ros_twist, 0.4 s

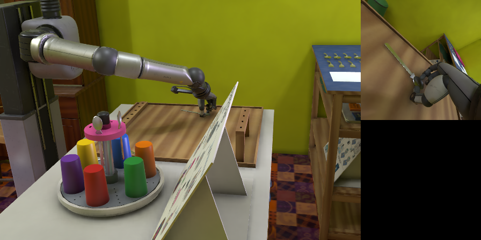R 606 28 804, 2 3 -100, 29 96 3, 11, tips 14 22 90, 15 54 91, 5 37 58, -8 35 51. Base. Camera 861 -1337 1336, -24 90 -37, 97 24 -4

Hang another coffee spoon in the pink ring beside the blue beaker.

twist: {linear: {x: 0.008, y: -0.029, z: 0.082}, angular: {x: -0.03, y: -0.07, z: -0.06}}
gripper: {position: 0.007}
thumb: {thumb_x: 0.000, thumb_y: 0.002, thumb_z: 0.002}
index: {index_x: 0.000, index_y: -0.003, index_z: 0.000}
middle: {middle_x: 0.000, middle_y: 0.000, middle_z: 0.000}
ring: {ring_x: 0.000, ring_y: 0.000, ring_z: 0.000}
cmd_vel: {linear: {x: 0.000, y: 0.000}, angular: {z: 0.000}}
